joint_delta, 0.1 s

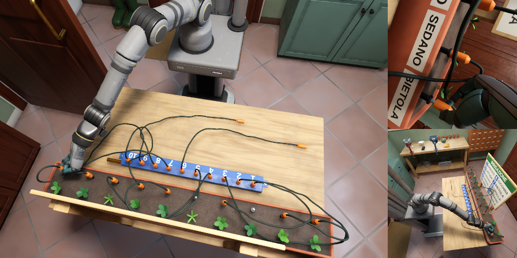R joints 18 58 -11 69 -11 -15 -54, 686 -314 136, 38 -81 -45, 90 43 -1, 3, tips 13 27 105, 13 49 105, 5 38 53. Torso joints 577. Base. Camera 797 183 892, -40 -13 -91, -21 98 -4

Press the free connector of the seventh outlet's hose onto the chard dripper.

R497508494507516476502497t501514495i503485494m500500500 B500500500
